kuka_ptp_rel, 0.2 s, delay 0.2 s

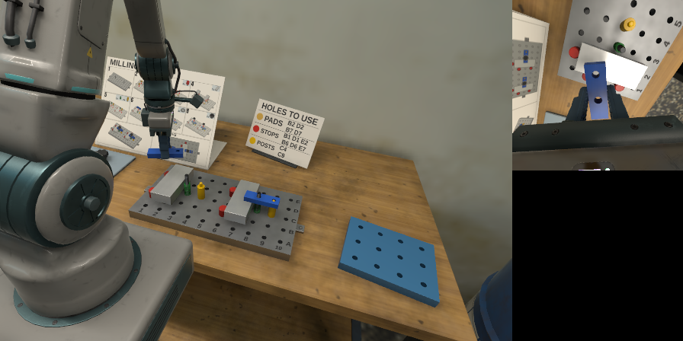R joints 4 24 17 129 -14 28 -90, 434 73 141, 1 0 -100, -91 -41 -1, 28. Torso joints 591. Base. Camera -131 -283 552, 80 15 -58, 25 -96 9

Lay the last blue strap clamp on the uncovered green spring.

PTP_REL {A1 1.34, A2 1.55, A3 -2.21, A4 1.36, A5 0.70, A6 -3.16, A7 2.33}
GRIP(15.7)
